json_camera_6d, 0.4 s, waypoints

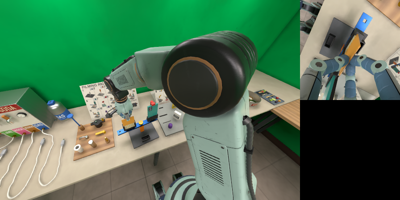R -133 103 590, 3 71 70, -40 -64 66, 0, tips 0 -10 146, 6 4 146, -5 4 146. Base. Head -19 46. Camera 1520, 0 -70 -72
{"arm": {"position": [-0.133, 0.103, 0.590], "rotation": [-0.917, 0.298, -0.266, -0.398, -0.637, 0.661], "gripper": 0.000, "thumb": [0.000, -0.010, 0.146], "index": [0.006, 0.004, 0.146], "middle": [-0.005, 0.004, 0.146]}, "base": [0.000, 0.000, 0.000], "head": [-0.329, 0.798]}

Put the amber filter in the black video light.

{"arm": {"position": [-0.133, 0.129, 0.617], "rotation": [-0.917, 0.304, -0.260, -0.398, -0.628, 0.669], "gripper": 0.000, "thumb": [0.000, 0.001, 0.141], "index": [-0.006, -0.003, 0.137], "middle": [0.008, -0.005, 0.137]}, "base": [0.000, 0.000, 0.000], "head": [-0.329, 0.798]}
